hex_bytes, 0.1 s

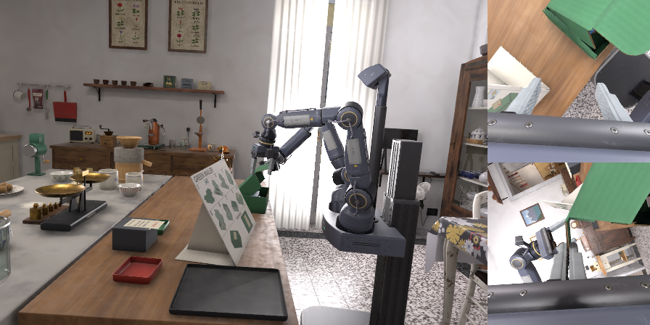R 135 260 1745, -37 8 -93, 30 95 -4, 2. L 90 256 1481, -12 98 14, 88 3 47, 76. Base. Camera 463, 1 15 99, 100 -6 0

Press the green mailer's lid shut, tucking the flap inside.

7ED8867F989A7F95AFFFF86B80D7EF7E678EA174F5800800800
